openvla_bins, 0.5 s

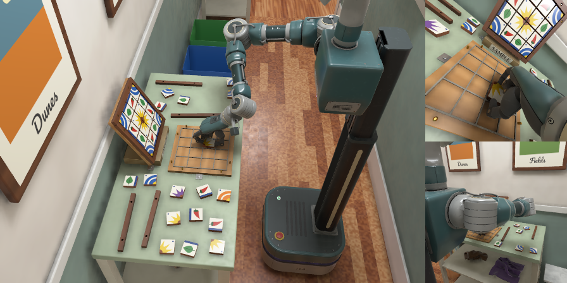R -14 11 1457, -7 69 72, -99 -13 3, 24, tips 18 20 106, 17 74 107, 7 45 63, -10 43 56, -22 42 51. Base. Camera 1105, 0 -67 -74

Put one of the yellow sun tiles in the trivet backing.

131 129 128 112 134 124 55 127 121 130 127 135 130 128 128 128 128 128 128 128 128 128 128 128 128
